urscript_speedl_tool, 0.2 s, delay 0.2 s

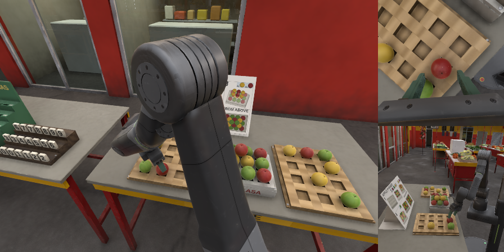R -123 556 507, 16 96 21, 56 9 -83, 67. Base. Camera 626, 0 59 81, 100 0 0

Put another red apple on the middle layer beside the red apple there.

speedl(in_tool([-0.002, 0.001, 0.099, 0.02, 0.01, -0.02]), a=5)
rq_move(100)
set_base([0.000, 0.000, 0.00])
